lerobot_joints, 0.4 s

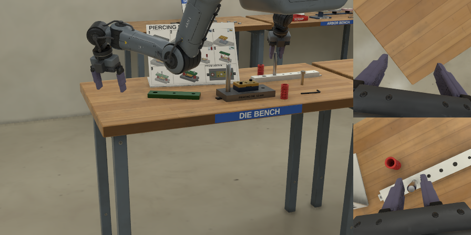R joints 77 57 -107 64 -42 -11 -50, 596 -564 120, 37 -22 -90, -52 -85 0, 34. L joints 25 -2 13 79 37 -101 71, 559 318 117, 11 -22 -97, -88 -48 1, 94. Torso joints 611. Base. Camera -956 1050 566, 78 -53 -32, -56 -83 -1
{"right_j1.pos": 76.5, "right_j2.pos": 56.9, "right_j3.pos": -107.2, "right_j4.pos": 64.0, "right_j5.pos": -41.8, "right_j6.pos": -11.2, "right_j7.pos": -50.1, "right_grip.pos": 36, "left_j1.pos": 24.7, "left_j2.pos": -1.7, "left_j3.pos": 13.5, "left_j4.pos": 79.1, "left_j5.pos": 36.6, "left_j6.pos": -101.5, "left_j7.pos": 71.3, "left_grip.pos": 100, "t1.pos": 610.9, "forward.pos": 0.0, "left.pos": 0.0, "turn_left.pos": 0.0}

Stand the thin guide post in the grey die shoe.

{"right_j1.pos": 76.6, "right_j2.pos": 57.0, "right_j3.pos": -107.1, "right_j4.pos": 64.2, "right_j5.pos": -42.0, "right_j6.pos": -11.3, "right_j7.pos": -50.1, "right_grip.pos": 0, "left_j1.pos": 24.7, "left_j2.pos": -1.7, "left_j3.pos": 13.5, "left_j4.pos": 79.0, "left_j5.pos": 36.6, "left_j6.pos": -101.5, "left_j7.pos": 71.3, "left_grip.pos": 100, "t1.pos": 610.8, "forward.pos": 0.0, "left.pos": 0.1, "turn_left.pos": 0.0}
